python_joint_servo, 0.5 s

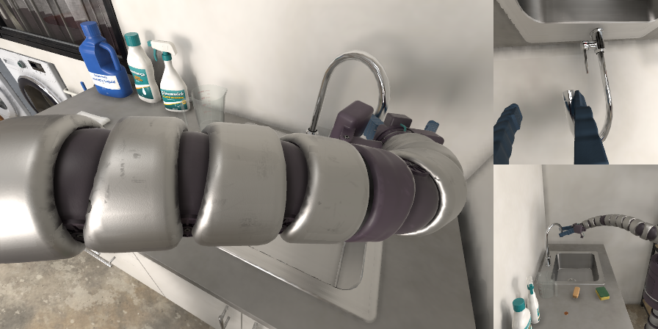R joints 12 27 23 5 68 22 -99, 814 -400 399, 92 21 -32, -23 97 0, 116. Torso joints 284. Camera 249 -342 720, 64 30 -70, 44 -90 2
arm.servo_j([0.217, 0.463, 0.408, 0.095, 1.187, 0.387, -1.720])
arm.gripper.move(0.116)
torso.move(0.284)

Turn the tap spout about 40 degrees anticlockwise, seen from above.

arm.servo_j([0.348, 0.505, 0.323, 0.060, 1.322, 0.403, -1.692])
